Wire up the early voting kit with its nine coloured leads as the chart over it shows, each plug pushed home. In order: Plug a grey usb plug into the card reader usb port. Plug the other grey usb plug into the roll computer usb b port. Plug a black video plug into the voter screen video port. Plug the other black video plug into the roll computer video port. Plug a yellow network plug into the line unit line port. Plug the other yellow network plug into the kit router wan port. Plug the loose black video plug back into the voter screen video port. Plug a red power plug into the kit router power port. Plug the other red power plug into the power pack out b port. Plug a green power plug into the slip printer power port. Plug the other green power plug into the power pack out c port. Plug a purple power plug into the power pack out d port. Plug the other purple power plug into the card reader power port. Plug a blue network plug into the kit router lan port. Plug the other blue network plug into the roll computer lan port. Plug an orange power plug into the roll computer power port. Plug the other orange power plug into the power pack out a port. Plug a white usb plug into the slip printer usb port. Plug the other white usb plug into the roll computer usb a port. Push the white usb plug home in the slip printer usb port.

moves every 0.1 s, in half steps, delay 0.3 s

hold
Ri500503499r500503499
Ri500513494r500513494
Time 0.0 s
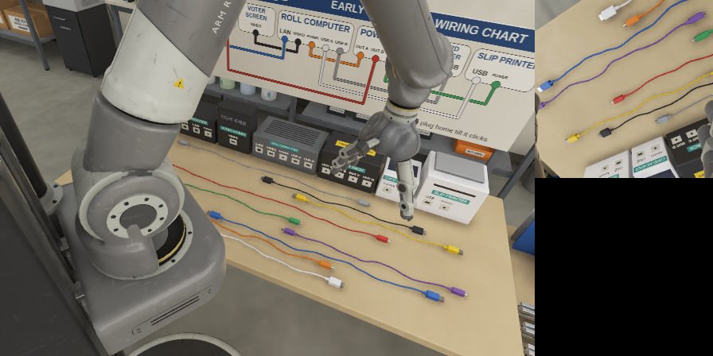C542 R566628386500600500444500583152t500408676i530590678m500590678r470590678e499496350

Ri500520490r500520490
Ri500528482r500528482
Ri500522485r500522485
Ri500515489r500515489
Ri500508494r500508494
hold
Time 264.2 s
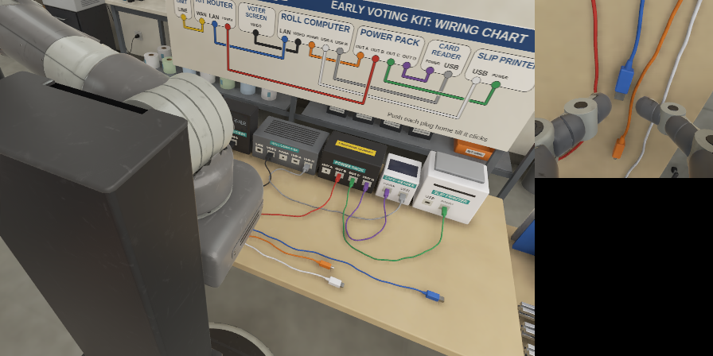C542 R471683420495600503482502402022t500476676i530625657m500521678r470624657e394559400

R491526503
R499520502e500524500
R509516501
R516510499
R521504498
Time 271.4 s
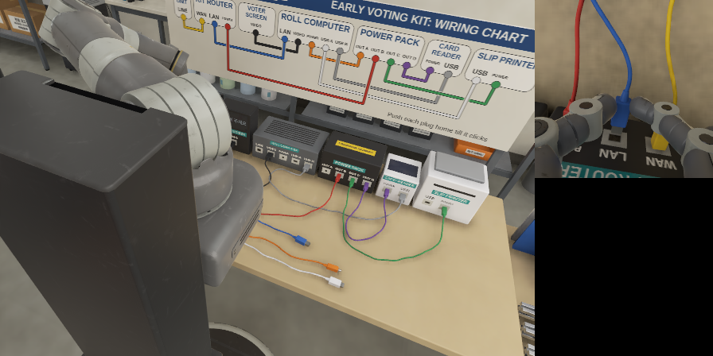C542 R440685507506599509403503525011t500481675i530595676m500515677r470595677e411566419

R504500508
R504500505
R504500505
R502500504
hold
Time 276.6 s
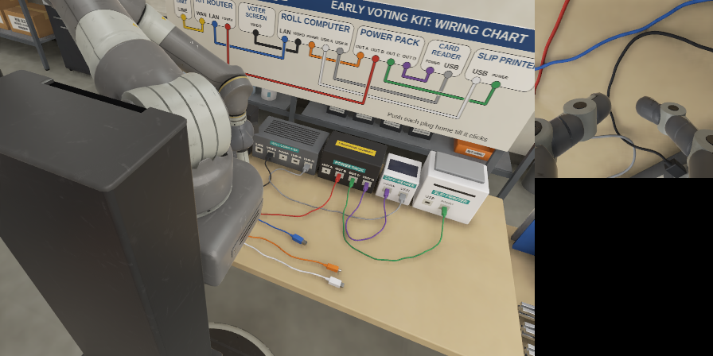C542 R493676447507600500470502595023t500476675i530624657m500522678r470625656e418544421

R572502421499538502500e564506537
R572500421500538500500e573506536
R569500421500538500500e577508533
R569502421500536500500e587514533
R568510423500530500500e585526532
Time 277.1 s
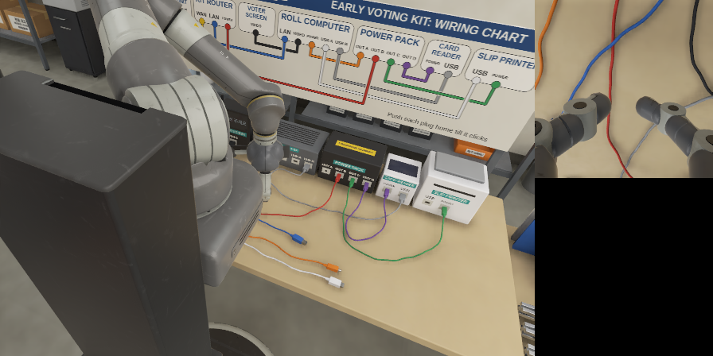C542 R513677425506600497508502600023t500476675i530624657m500522678r470625657e435545431

R564518428500522500500e584534529
R550520445500512500500e567532522
R533518462e547530513
R515510481
R503502495
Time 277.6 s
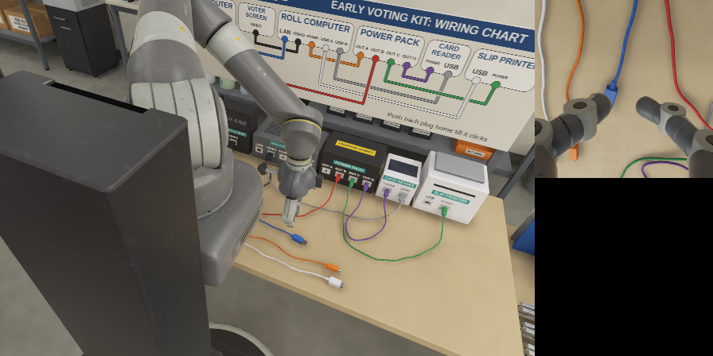C542 R530679406504600497535502594023t500476675i530624657m500522678r470625657e454550438

hold
hold
R496508502
R489518505
R485528507498498499500
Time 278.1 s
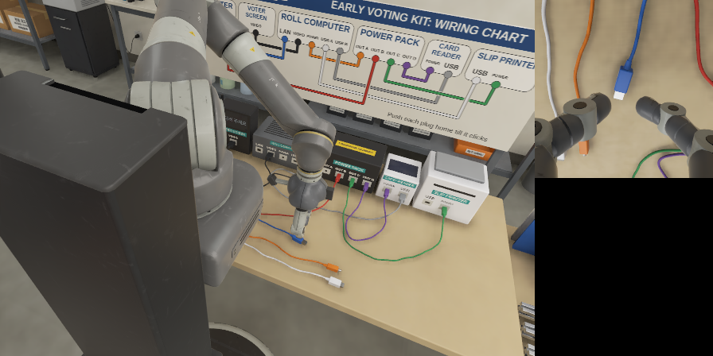C542 R535681401504600496536502593023t500476675i530624657m500522678r470625657e461554440

R485534507
R489530505
R496522502e499520502
R500518500e499522502
R500518500
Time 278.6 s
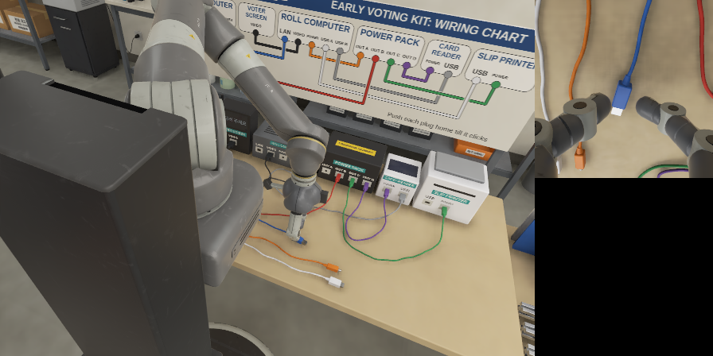C542 R532687402505600496535503594023t500476675i530624657m500522678r470625657e459557440

R500512500
R500508500
Rm500501501
Rt500503500m500498501
Rm500497501
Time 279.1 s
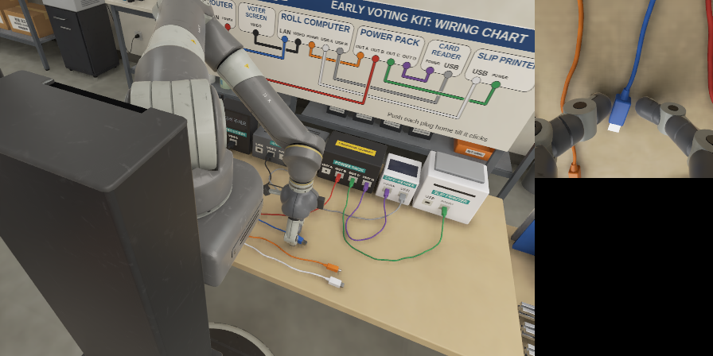C542 R531692403505600496535502594022t500476675i530624657m500521677r470625657e459562440

Rt500504501
Rt500504501m500497501
Rt500504501m500496501
Rt500505500m500496500
Rt500506500m500495500
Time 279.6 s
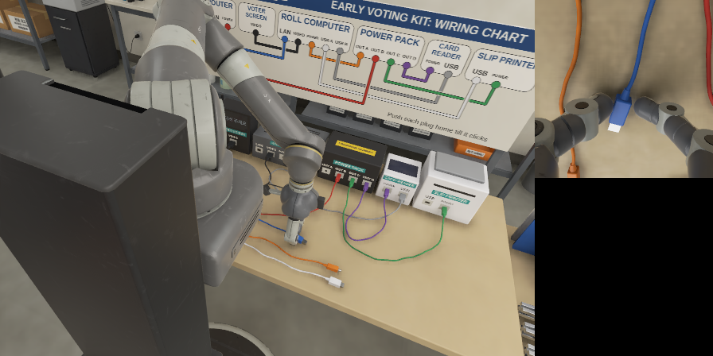C542 R531692403505600496535502594019t500478675i530624657m500520677r470625657e459562440

Rt500503499i500500501m500496499r500499501
Rt500507497i500496504m500490496r500495505
Rt500511495i500493506m500483493r500493506
Ri500493506m500483493r500493506
Rt500511496i500492506r500492506
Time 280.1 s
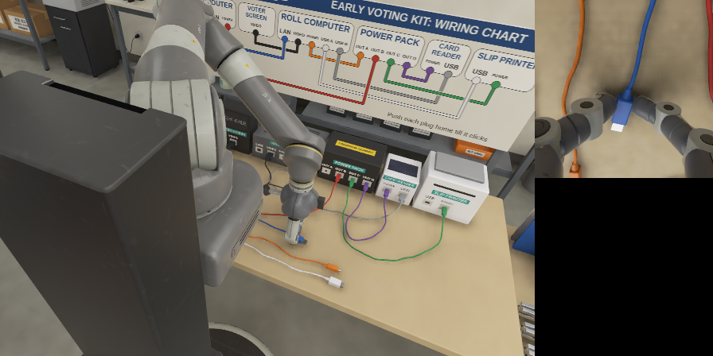C542 R531692402505600496535502594014t500481677i530625657m500518678r470625657e459561440

Ri500492506r500492506
Ri500492506r500492506
Ri500492505r500492505
Ri500492505r500492505
R500502500i500492505r500492505
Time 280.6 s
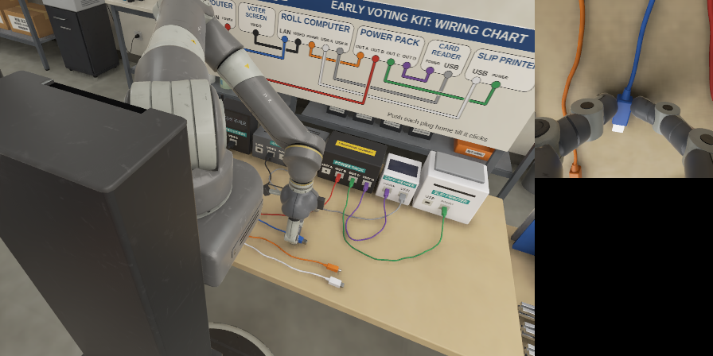C542 R531692402505600495535503594011t500482675i530615665m500516677r470615665e459562440

R500496500i500492505r500492505
R499484502
R498472503
R491458513e477464491
R485448526500498500500
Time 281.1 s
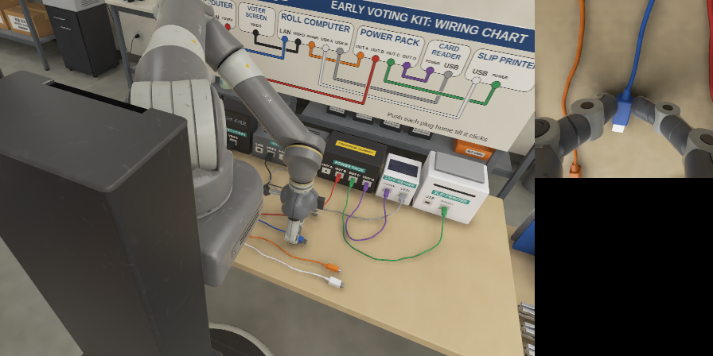C542 R531692402505600496535502594011t500482675i530603673m500516677r470603673e459561440

R475446539500494500500
R471452548500488500500
R469468556500474500500e440472478
R463486560501458498500e433496478
R461496563502448497500e435504477
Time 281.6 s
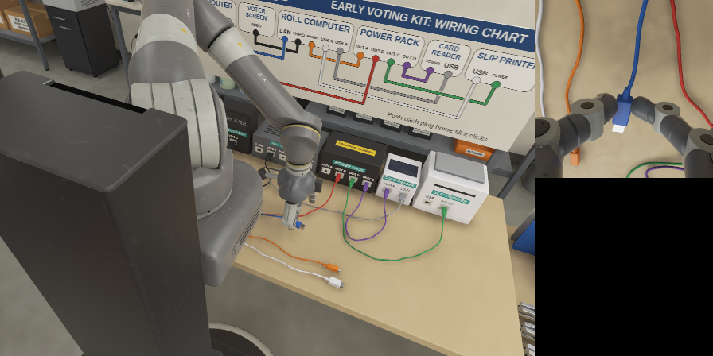C542 R528680408505600496533502594011t500482675i530600675m500516677r470599675e452549437

R461500563504446498500e442508479
R462500562503446499500e446510480
R464500563504444501500e452510481
R464500563506444499500e459510482
R462500562506446499500e464510482
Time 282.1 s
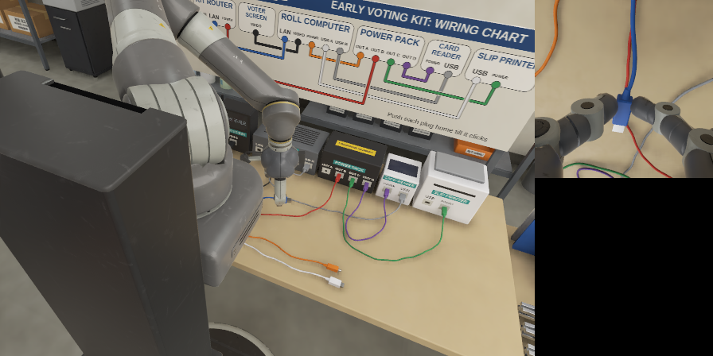C542 R518675425507600500494500600011t500482675i530600675m500516677r470599675e435546431

R462500562504446501500e469510486
R463500564504446501500e476512489
R464500563506446502500e480512491
R464500563505446503500e483514493
R464500563503444502500
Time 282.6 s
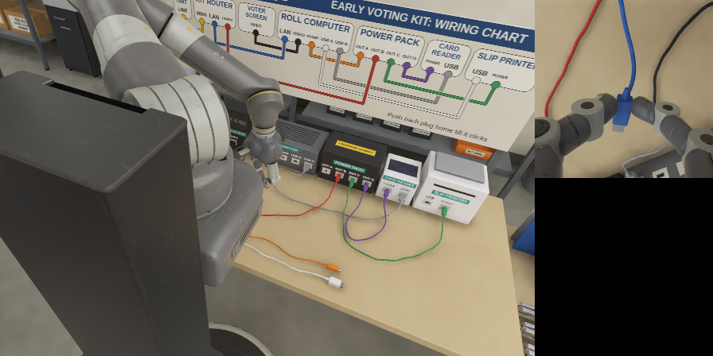C542 R507675442506600507444497582011t500482675i530600675m500516677r470599675e423549426

R465500561503446502500
R472506561505454503500
R483516559505464503500e509526511
R501530554502480501500
R515538552500492500500
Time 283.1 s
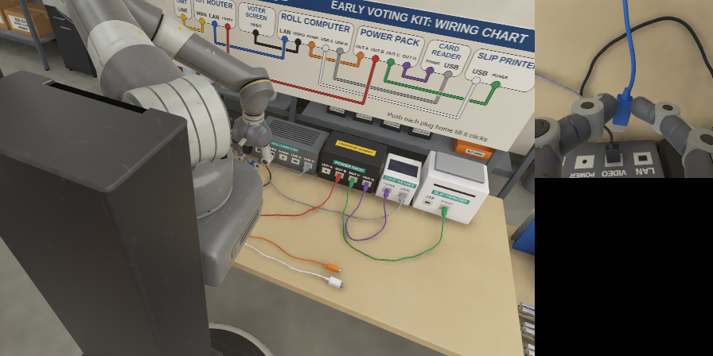C542 R496675460498599512409494542011t500482675i530600675m500516677r470599675e419553424

R520534548502498501500
R519522540
R514512529
R508504520
hold
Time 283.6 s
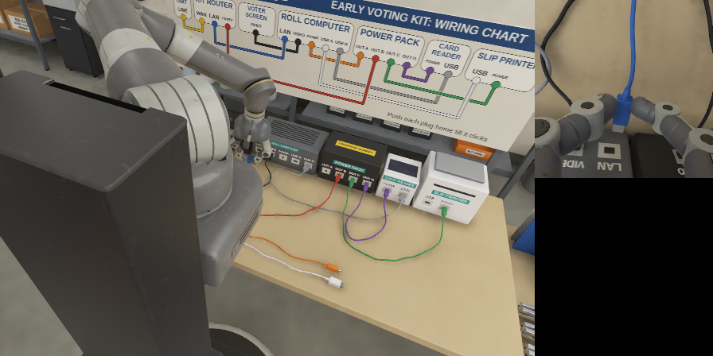C542 R497683475495599512403492524011t500482675i530600675m500516677r470599675e426562429

R502500501
hold
R500500500
hold
R502498504
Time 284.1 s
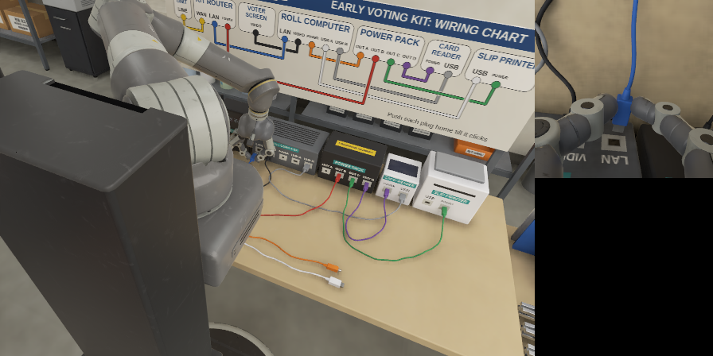C542 R499685480495599513403492524011t500482675i530600675m500516677r470599675e429563431

R504498505500502500500
R504498508e502504501
R505498511500502500500e503510502
R506500512e502508501
R506500512499502497500e502506501
R505500511
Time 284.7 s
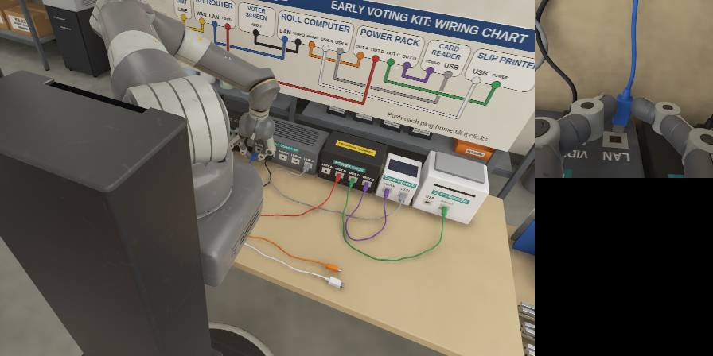C542 R499685481495599513404492525011t500482675i530600675m500516677r470599675e430564431

R503500509
R503500507
R504498505
hold
hold
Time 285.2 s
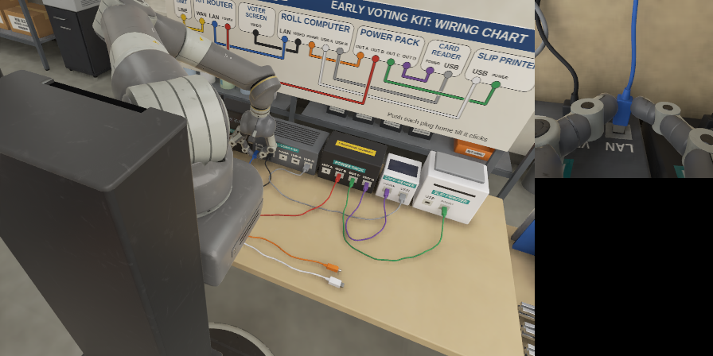C542 R501685484496599513404493527011t500482675i530600675m500516677r470599675e431565432

R502500504
hold
Rt500512495m500479491r500501499
R503500507t500519491i500501499m500469484
R504500508t500520490m500467483
R505500511t500520491i500499500r500498500
R506502512500498500500i500497501r500497501
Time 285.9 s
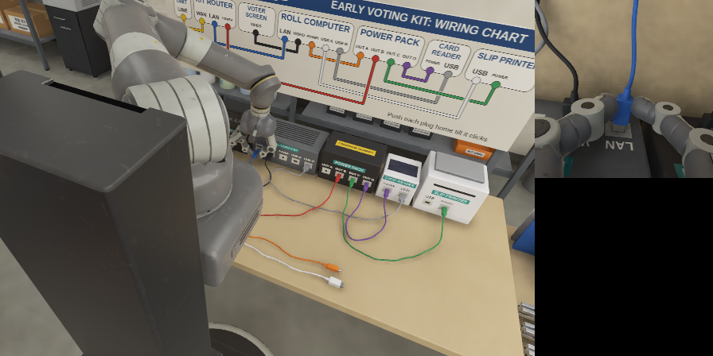C542 R501685484496599512404493527011t500482675i530600675m500517677r470599675e431565432

R506500512r500496502
R507500515i500496501r500497501
R506500516
R506500519503498499500
R508502520
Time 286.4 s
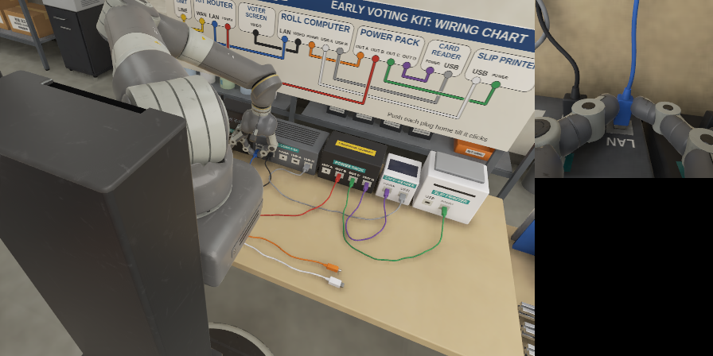C542 R501685486496599512404493526010t500484675i530597675m500516677r470597675e432566433

R508502520
R508502520
R507502522
hold
hold
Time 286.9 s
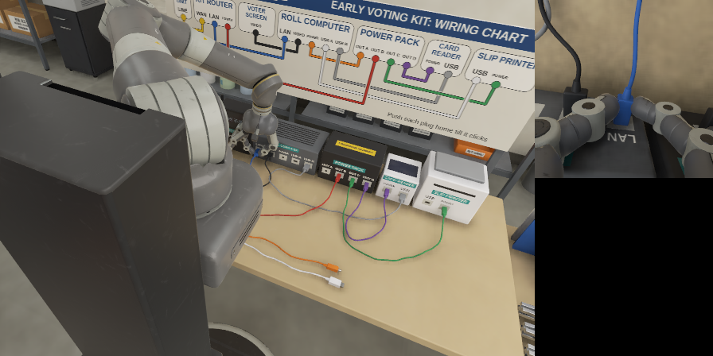C542 R502685487496599513403493523010t500484675i530594676m500517677r470595676e433566433

R504500512500502500500
R502500504t500515494m500475489
R502500501t500505498m500491497
Rt500499500m500501500
Rt500498500m500502500
Rt500497500m500502500
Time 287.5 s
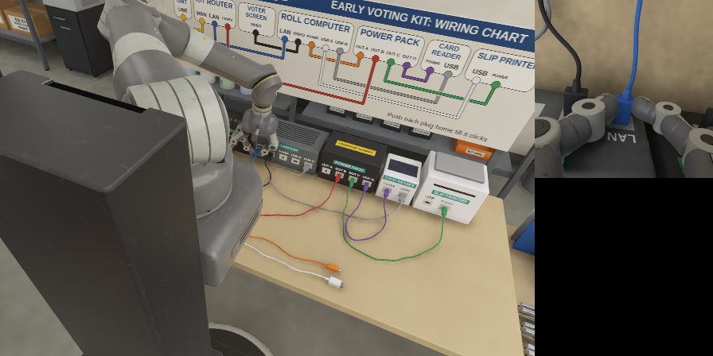C542 R502685487496599513403493523010t500484675i530595676m500517677r470595676e433566433

Rt500497500m500502500
Rt500497500i500502499r500502499
Rt500496500
Rm500500499r500503499
hold
Rt500496501r500502499
Rt500495501
hold
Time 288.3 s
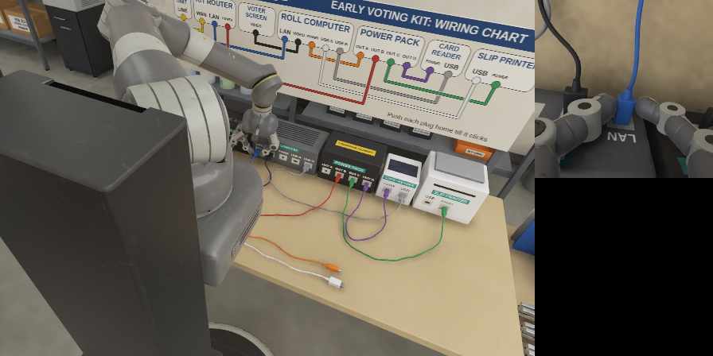C542 R502685487496599513403493523017t500480674i530596675m500521677r470597675e433566433

hold
R501492498t500495502
R499482494t500494502i500529482m500502501r500527482
R493470483497498501500t500500501i500527483m500496500r500525484
R484462470497494501500t500507498i500516490m500489497r500515491e476472486
R470468455498480499500t500514495i500495504m500480492r500494504e462478478
R457480443498462499500t500501500i500504497m500499500r500503497e452482471
R447492436497448498500t500496502i500507494m500509504r500506494e445490467
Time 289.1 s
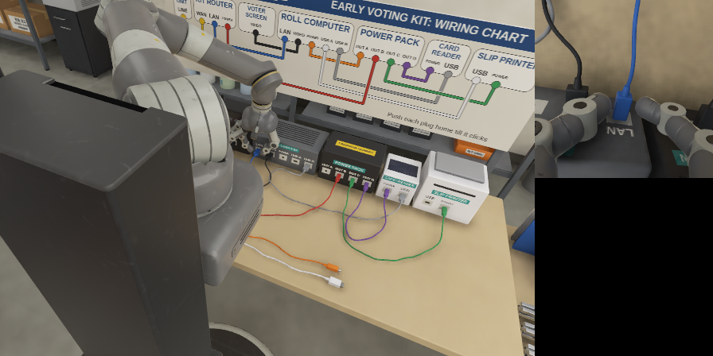C542 R501681485496599513403493523022t500476675i530616664m500521677r470617663e431562432

R440500432495438497500i500508493e434504459
R437502432498436496500e434508455
R436504431498436496500i500504497r500502499e432508448
R436502431498434496500m500501500e431508442
R436502431498434496500i500503497e434510437
